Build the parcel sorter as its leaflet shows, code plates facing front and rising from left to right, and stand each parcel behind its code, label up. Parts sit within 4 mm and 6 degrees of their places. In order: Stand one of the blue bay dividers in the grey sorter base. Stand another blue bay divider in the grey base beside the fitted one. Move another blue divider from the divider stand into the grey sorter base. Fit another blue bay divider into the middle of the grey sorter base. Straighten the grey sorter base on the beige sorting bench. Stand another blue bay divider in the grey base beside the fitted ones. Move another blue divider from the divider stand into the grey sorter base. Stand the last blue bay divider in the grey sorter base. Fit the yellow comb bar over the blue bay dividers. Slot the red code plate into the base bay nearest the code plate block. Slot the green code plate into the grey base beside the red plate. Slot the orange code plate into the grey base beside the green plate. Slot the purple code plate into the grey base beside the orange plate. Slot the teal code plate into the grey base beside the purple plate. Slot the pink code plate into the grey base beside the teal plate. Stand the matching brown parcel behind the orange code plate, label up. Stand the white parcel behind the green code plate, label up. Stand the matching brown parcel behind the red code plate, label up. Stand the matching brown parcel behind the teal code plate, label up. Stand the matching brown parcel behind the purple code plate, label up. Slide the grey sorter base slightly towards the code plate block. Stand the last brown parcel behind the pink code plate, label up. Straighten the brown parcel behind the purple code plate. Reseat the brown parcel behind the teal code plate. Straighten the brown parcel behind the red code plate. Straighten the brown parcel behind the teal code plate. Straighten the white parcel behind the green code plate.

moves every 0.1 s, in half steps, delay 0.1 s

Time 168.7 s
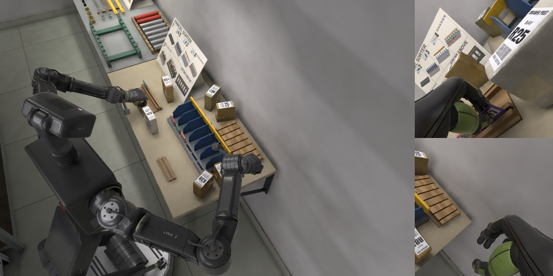C553 R542764406501600501573499569026t515526625i524567625m506567625r490540566l478539559e510716312 L416812538503596529416518448001t515460625i524445626m507444626r490460565l479461559e330732496

L503424497r500500497
L516412489t501486495r500500497l501499497
L551434468498500501500t501487495m500507497r500500497
L589470448494500500500i499507497r500500497l500500498
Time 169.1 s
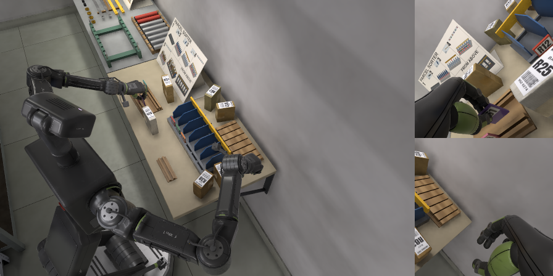C553 R542764406501600501573498569026t515526625i524567625m506567625r490540566l478539559e510716312 L424795533503596528416517448000t515460624i523444625m506444625r490460561l479460555e329728495

L605492439494500500500r500500497l500500498
L606498437494502500500e595504530
L603496432493502498500i499506498r500499497l500499498e597504523
L598494429493502498500e599506516
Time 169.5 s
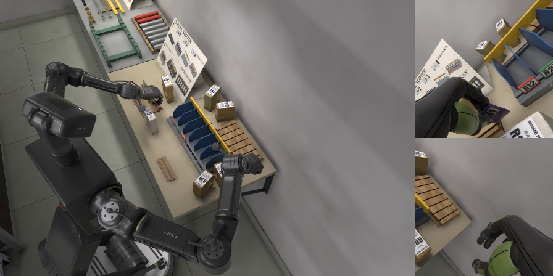C553 R542765406501600501573499569026t515526625i524567625m506567625r490540566l478539559e510716312 L448795519503597522416515448000t515460624i524445625m507445625r491459558l479460552e349730502

L588498417493502498500e597512509
L579496409495500497500r499499499l500499499e590516502
L568498400493500498500e585512497
L561498396493502498500e581514492
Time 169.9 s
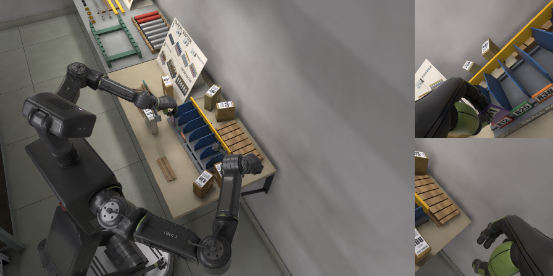C553 R542764406501600501573498569026t515526625i524567625m506567625r490540566l478539559e510716312 L465795498504598517415513448000t515460624i524444625m507445625r490458556l478459551e369732503

L558498393493502498500r500498499e584514487
L554500394493502498500e588514480
L548510408495502497500
L537522428496502499500
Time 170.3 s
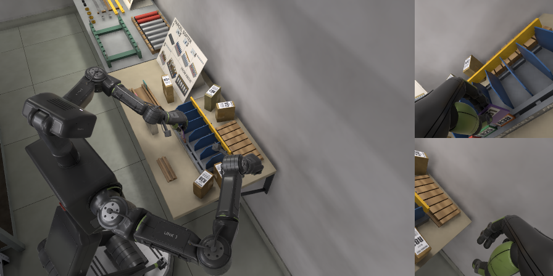C553 R542764405501600501573498569026t515526625i524567625m506567625r490540566l478539559e510716312 L476796478506599513415512449000t515460624i524444625m507445625r490457556l478459551e387736498

L519534459
L504534486
L496524501499500498500
hold
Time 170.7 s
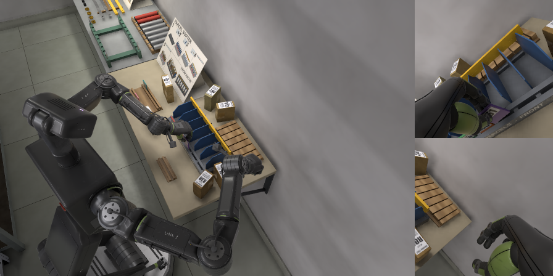C553 R542765405501600501573499569026t515526625i524567625m506567625r490540566l478539559e510716312 L479803473506599512415511449000t515460624i524444625m507445625r490457556l478459551e392741496

L496498501
hold
hold
hold
